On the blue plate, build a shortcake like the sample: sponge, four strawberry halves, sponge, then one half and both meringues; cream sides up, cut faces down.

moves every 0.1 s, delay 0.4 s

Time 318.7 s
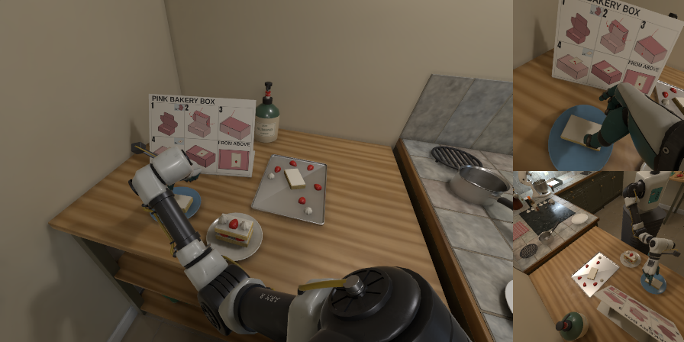C539 R439621385463592511526499597050t515504623i515594626m506543574r490540566l479539559e488618297 E455537

R545488530491507494500t500504499i500496498
R546489528491507494500t500499500i500499500
R547490526491507493500t500501500i500500499m500500499r500500499l500500499
R548492525492507493500t500502500i500498500m500500501r500500501l500500501
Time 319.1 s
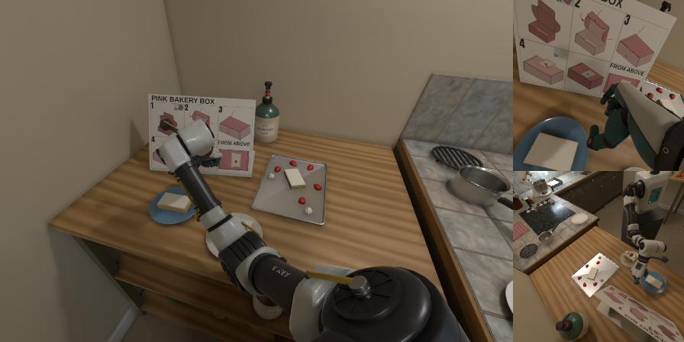C539 R455616397468595502533510594028t516517607i516578609m506543574r490540566l479539559e497611314 E455537

R550493523492508492500t500500499i500498500m500500499r499500500l500500499
R551495520492508491500t500499500r500500499
R552496517493509491500t500499500m500501500r499500500l501500500
R552499513493508490500m500500499r500500499l501500500
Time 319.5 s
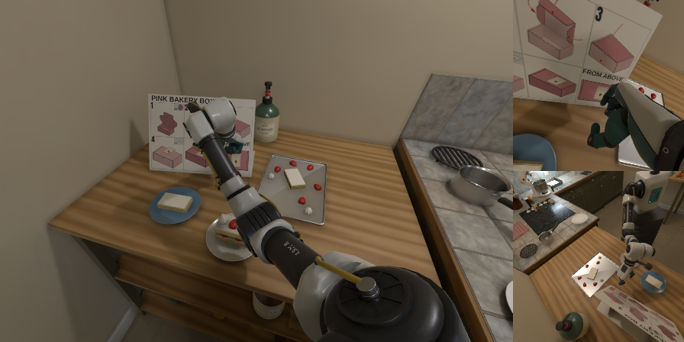C539 R474613409476597491543519588024t516519606i516574607m506543574r490540565l479539559e504601326 E455537

R553501510493509489500i500499500l500500499
R554503506494509489500m500500501r500500501l500500501
R552505502495509488500m501500500r500501500l500499500
R552507498495508488500t500501500i500499500m500500499r500501499l500500499
